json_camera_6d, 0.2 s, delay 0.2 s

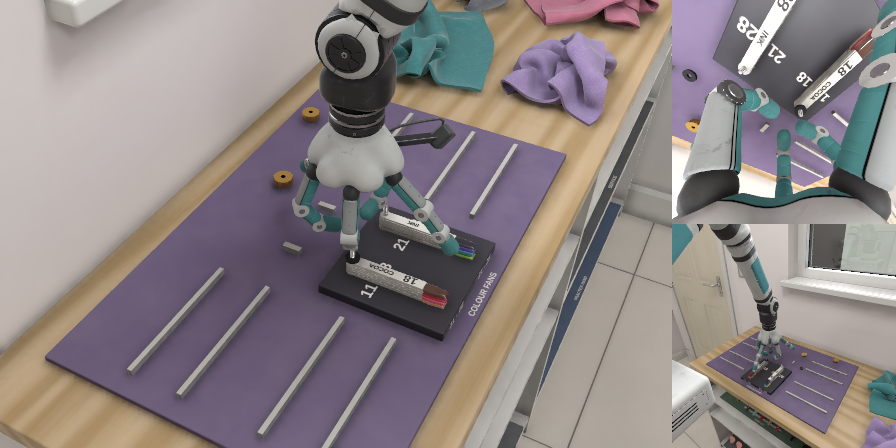R 21 3 957, 0 74 67, -68 49 -55, 28, tips 0 -22 132, 113 -36 129, 13 18 133, -13 17 132, -111 -36 131. Base. Camera 713, 1 -74 -67
{"arm": {"position": [0.021, 0.003, 0.957], "rotation": [0.738, 0.454, -0.500, -0.675, 0.491, -0.551], "gripper": 0.028, "thumb": [0.000, -0.022, 0.132], "index": [0.113, -0.036, 0.129], "middle": [0.013, 0.018, 0.133], "ring": [-0.013, 0.017, 0.132], "little": [-0.111, -0.036, 0.131]}, "base": [0.000, 0.000, 0.000]}

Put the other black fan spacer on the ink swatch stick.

{"arm": {"position": [0.024, -0.055, 1.020], "rotation": [0.998, 0.042, -0.042, -0.059, 0.665, -0.744], "gripper": 0.027, "thumb": [0.000, -0.022, 0.132], "index": [0.112, -0.037, 0.129], "middle": [0.013, 0.018, 0.132], "ring": [-0.012, 0.017, 0.132], "little": [-0.113, -0.037, 0.129]}, "base": [0.000, 0.000, 0.000]}
